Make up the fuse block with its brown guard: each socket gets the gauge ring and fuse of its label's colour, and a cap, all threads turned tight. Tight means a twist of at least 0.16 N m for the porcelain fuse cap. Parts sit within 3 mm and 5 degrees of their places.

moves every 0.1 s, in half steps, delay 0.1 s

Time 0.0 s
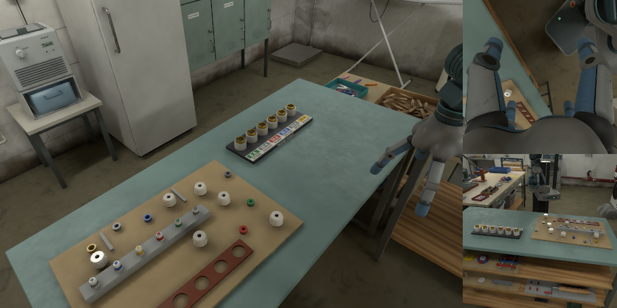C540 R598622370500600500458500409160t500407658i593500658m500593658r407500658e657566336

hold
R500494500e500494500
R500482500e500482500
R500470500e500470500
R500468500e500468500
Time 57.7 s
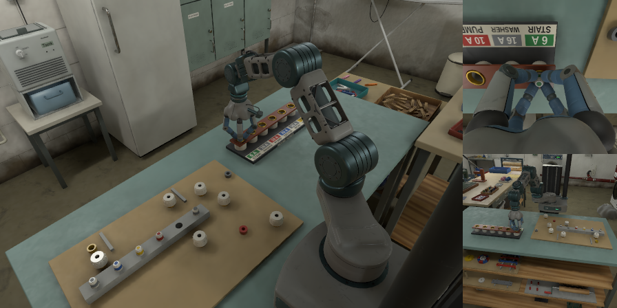C540 R500675489500600500400500500015t500482655i516500656m500516655r483500656e537581433

Rt500503499i493500497m500495498r507500497
Rt500500501i499500500m500501500r499500500
Rt500498500i502500500m500502500r498500500
Rt500496500i504500500m500504500r496500500
Rt500488500i513500500m500512500r489500500
Rt500486501i516500501m500515502r485500501
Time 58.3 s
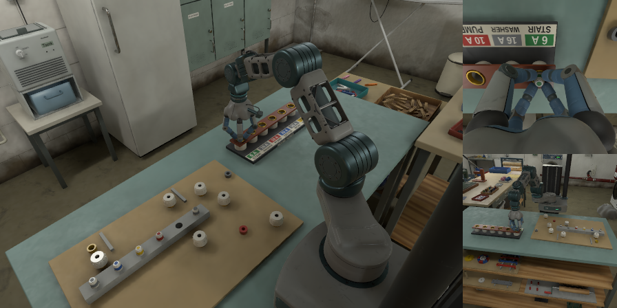C540 R500675489500600500400500500019t500480656i518500656m500518656r481500656e537581433

Rm500513502r488500501
Rt500495501m500508501r493500501
hold
Rm500502500
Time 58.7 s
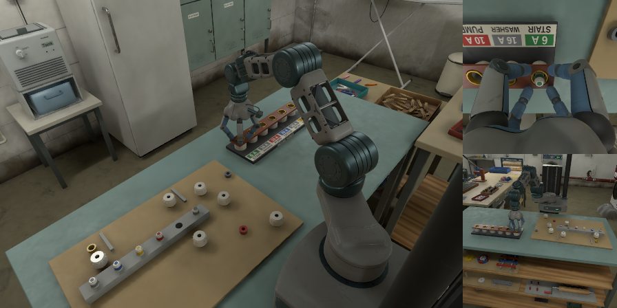C540 R500675489500600500400500500048t500466657i534500657m500533657r467500657e537581433

R501490498r499500500
R501472498e509494493
R490454486e508486484
R475444463
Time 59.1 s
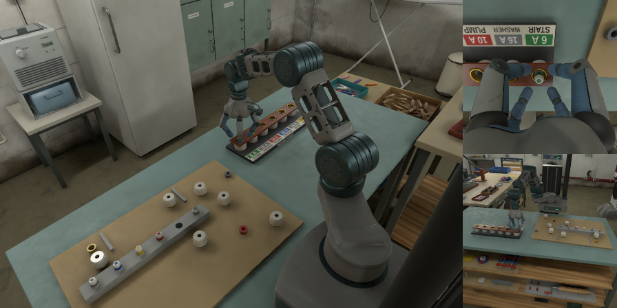C540 R500672488500600500400500500050t500465657i534500657m500534657r465500657e537581432

R454452434
R437470406
R431488393
R428496390
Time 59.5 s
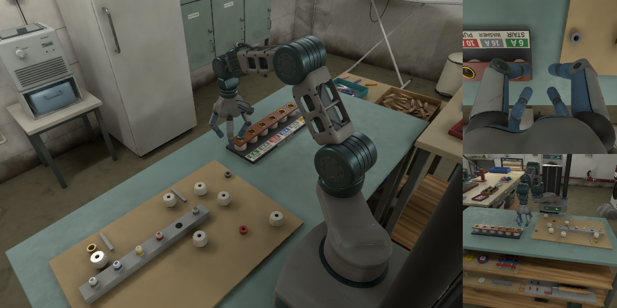C540 R490663473500600500400500500050t500465657i534500657m500534657r465500657e536574424

R427500392
R425500391
R426500389
R428500390
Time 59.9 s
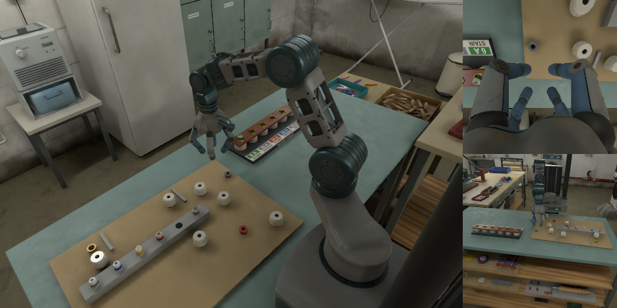C540 R474663450500600501400500500050t500465657i534500657m500534657r465500657e530570413

R427500392e465500461
R428500390
R428500390
R428500390
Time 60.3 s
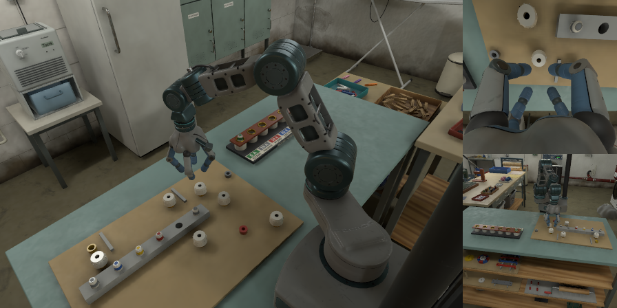C540 R459663428500600500400500500050t500465657i534500657m500534657r465500657e522570405

R427500392
R427498392
R428500390
R428500390
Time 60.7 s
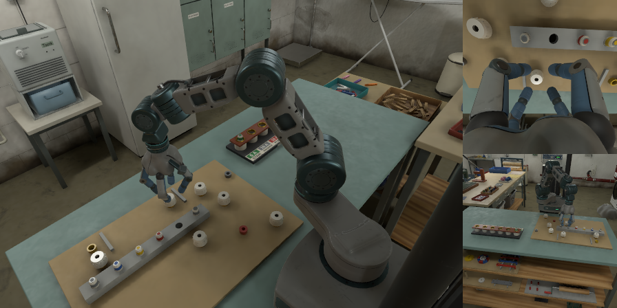C540 R446662408500600500400500500050t500465657i534500657m500534657r465500657e511571395

R427500392
R427500392
R427500392
R428500390e438532443
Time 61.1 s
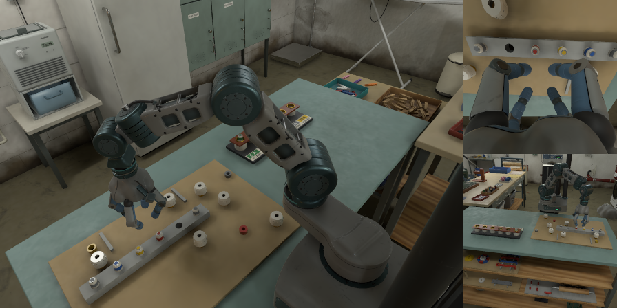C540 R430663385501600500400501500050t500465657i534500657m500534657r465500657e498574384

R427500392e437538440
R430502395
R436504403
R444506415
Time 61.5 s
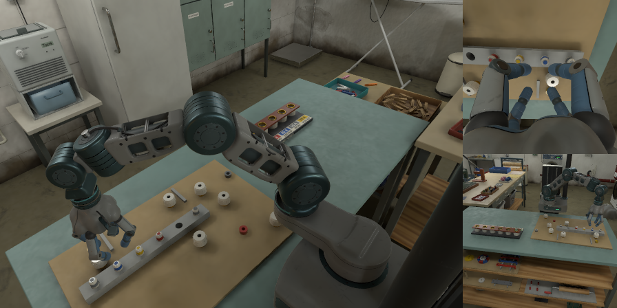C540 R413663360501600500400501500050t500465657i534500657m500534657r465500657e485582372

R455512432
R468520450
R480526469
R492526488
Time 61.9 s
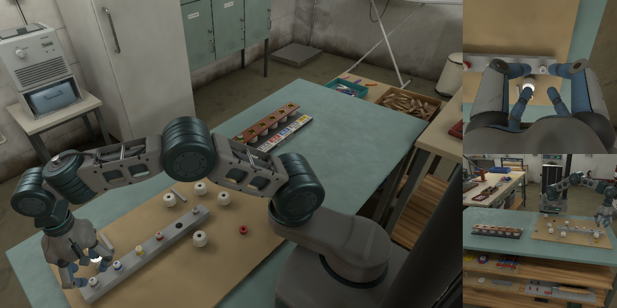C540 R405666347501600500400501500050t500465657i534500657m500535657r465500657e475589361

R498518499
R501508503
hold
hold
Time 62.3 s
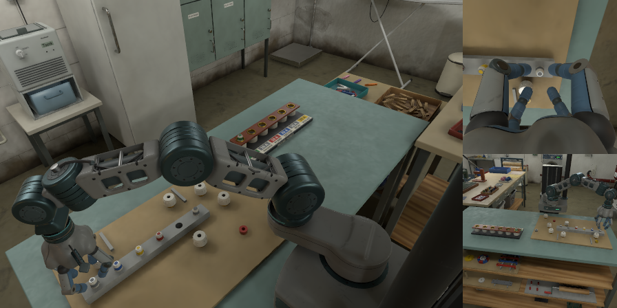C540 R404669346500600500400500500050t500465657i534500657m500534657r465500657e474590360

R501518498t500506500i495500500m500495500r505500500
R503538499t500512500i489500500m500489500r512500500
R503542499t500512500i489500500m500489500
R500532500t500502499i498500499m500498499r502500499
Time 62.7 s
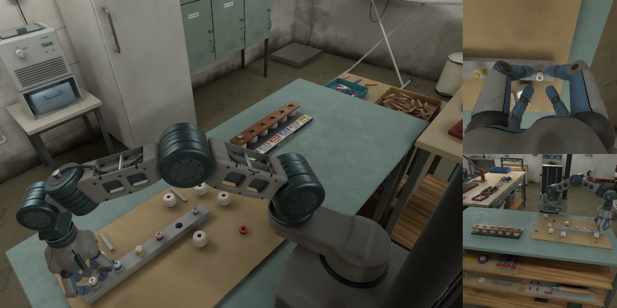C540 R404674346500600500400500500036t500473658i528500657m500528657r472500657e473591360

R500520500t500505498i492500497m500492497r508500497
R500512500t500502499i498500499m500498499r502500499
Rt500507499i492500498m500492498r509500498
Rt500508497i488500495m500489495r512500495
